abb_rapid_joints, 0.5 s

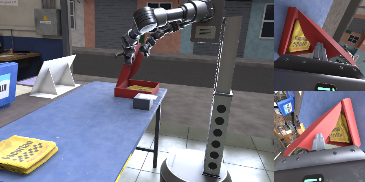R joints 74 47 -102 98 -19 9 -26, 560 -150 1064, 23 76 -60, -17 -58 -80, 0. L joints 78 49 -112 102 -12 6 -22, 550 163 1064, 28 -75 -61, 21 -57 80, 0. Torso joints 936. Base. Camera 11 1652 1331, 28 -92 -28, -95 -31 4
T_ROB_R: MoveAbsJ [73.5,47.0,-102.3,97.6,-19.5,9.5,-26.3], vmax, fine, tool0;
T_ROB_R: g_MoveTo 0.0;
T_ROB_L: MoveAbsJ [78.3,48.8,-111.7,101.6,-12.0,6.2,-22.5], vmax, fine, tool0;
T_ROB_L: g_MoveTo 0.0;
Set_torso [935.8];
Set_base [0.0,0.0,0.0];

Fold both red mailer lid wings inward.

T_ROB_R: MoveAbsJ [69.7,48.9,-102.9,102.2,-17.0,5.4,-28.6], vmax, fine, tool0;
T_ROB_L: MoveAbsJ [74.4,50.4,-112.3,105.3,-9.7,2.8,-24.9], vmax, fine, tool0;
T_ROB_L: g_MoveTo 0.1;
